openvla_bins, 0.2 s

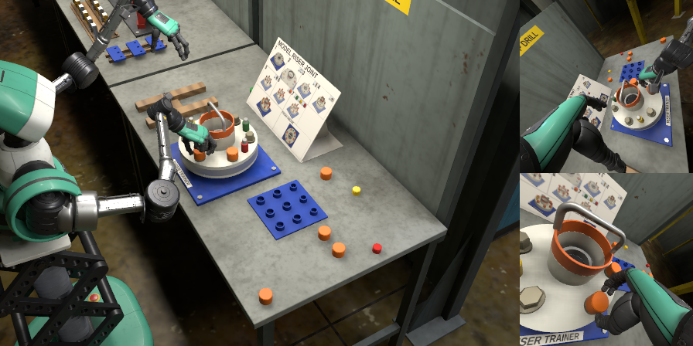R -203 -74 1867, 2 72 70, 100 -7 5, 41, tips 14 19 124, 24 74 125, 7 76 125, -10 43 56, -22 42 51. L -306 -403 1861, 0 71 70, -94 -25 25, 96, tips 15 12 123, 23 -106 124, 7 -106 125, -10 -40 66, -22 -39 60. Base. Camera 2220, -1 -72 -70

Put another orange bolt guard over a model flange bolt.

143 148 104 128 125 125 136 128 127 128 128 129 128 128 128 128 128 127 132 127 128 131 128 128 128 128 128 128 255 128 128 128 128 128 128 128 128 128 128 128 128 128 128 128 128 128 128
